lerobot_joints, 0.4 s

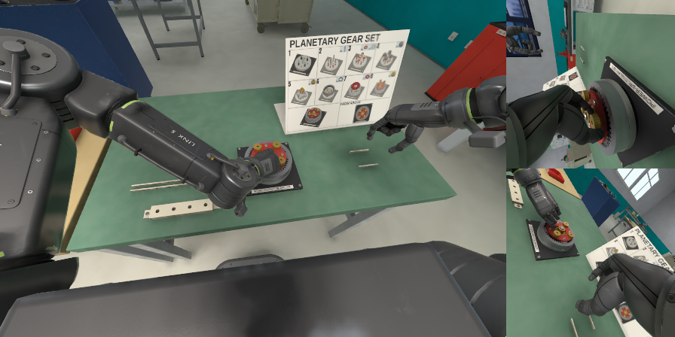R joints 124 106 -102 133 101 -74 -5, 352 -341 182, 1 0 -100, 82 58 1, 25, tips 12 13 105, 12 66 106, 5 36 62, -9 33 55, -18 33 50. L joints 106 12 -118 135 22 -68 51, 395 -67 79, 70 10 -70, -14 99 0, 18, tips 13 -18 105, 12 -61 106, 5 -36 62, -8 -34 56, -18 -33 49. Torso joints 644. Base. Head -7 57. Camera 122 -10 481, 54 -6 -84, -12 -99 0
{"right_j1.pos": 124.4, "right_j2.pos": 105.6, "right_j3.pos": -102.0, "right_j4.pos": 132.7, "right_j5.pos": 101.4, "right_j6.pos": -74.3, "right_j7.pos": -5.5, "right_grip.pos": 31, "right_thumb_x.pos": 12.5, "right_thumb_y.pos": 13.4, "right_thumb_z.pos": 104.6, "right_index_x.pos": 12.4, "right_index_y.pos": 65.8, "right_index_z.pos": 105.7, "right_middle_x.pos": 5.1, "right_middle_y.pos": 36.2, "right_middle_z.pos": 62.1, "right_ring_x.pos": -8.7, "right_ring_y.pos": 33.5, "right_ring_z.pos": 55.3, "right_little_x.pos": -18.1, "right_little_y.pos": 32.9, "right_little_z.pos": 50.2, "left_j1.pos": 105.6, "left_j2.pos": 12.2, "left_j3.pos": -118.1, "left_j4.pos": 134.5, "left_j5.pos": 21.9, "left_j6.pos": -68.0, "left_j7.pos": 50.8, "left_grip.pos": 22, "left_thumb_x.pos": 13.2, "left_thumb_y.pos": -17.9, "left_thumb_z.pos": 105.0, "left_index_x.pos": 12.5, "left_index_y.pos": -60.9, "left_index_z.pos": 105.6, "left_middle_x.pos": 5.4, "left_middle_y.pos": -36.3, "left_middle_z.pos": 62.0, "left_ring_x.pos": -8.3, "left_ring_y.pos": -33.6, "left_ring_z.pos": 55.7, "left_little_x.pos": -18.1, "left_little_y.pos": -33.1, "left_little_z.pos": 49.5, "t1.pos": 643.8, "forward.pos": 0.0, "left.pos": 0.0, "turn_left.pos": 0.0, "pan.pos": -6.7, "tilt.pos": 56.9}

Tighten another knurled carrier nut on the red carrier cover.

{"right_j1.pos": 124.4, "right_j2.pos": 105.6, "right_j3.pos": -102.0, "right_j4.pos": 132.7, "right_j5.pos": 101.4, "right_j6.pos": -74.3, "right_j7.pos": -5.5, "right_grip.pos": 31, "right_thumb_x.pos": 12.6, "right_thumb_y.pos": 13.4, "right_thumb_z.pos": 104.6, "right_index_x.pos": 12.4, "right_index_y.pos": 65.9, "right_index_z.pos": 105.7, "right_middle_x.pos": 4.8, "right_middle_y.pos": 36.8, "right_middle_z.pos": 61.7, "right_ring_x.pos": -8.7, "right_ring_y.pos": 33.5, "right_ring_z.pos": 55.3, "right_little_x.pos": -17.9, "right_little_y.pos": 32.9, "right_little_z.pos": 50.3, "left_j1.pos": 105.7, "left_j2.pos": 12.2, "left_j3.pos": -118.0, "left_j4.pos": 134.5, "left_j5.pos": 22.0, "left_j6.pos": -68.0, "left_j7.pos": 50.7, "left_grip.pos": 10, "left_thumb_x.pos": 12.2, "left_thumb_y.pos": -24.9, "left_thumb_z.pos": 105.0, "left_index_x.pos": 12.5, "left_index_y.pos": -54.9, "left_index_z.pos": 105.6, "left_middle_x.pos": 5.4, "left_middle_y.pos": -36.4, "left_middle_z.pos": 61.6, "left_ring_x.pos": -8.3, "left_ring_y.pos": -33.6, "left_ring_z.pos": 55.8, "left_little_x.pos": -17.9, "left_little_y.pos": -33.1, "left_little_z.pos": 49.4, "t1.pos": 643.8, "forward.pos": 0.0, "left.pos": 0.0, "turn_left.pos": 0.0, "pan.pos": -6.7, "tilt.pos": 56.9}
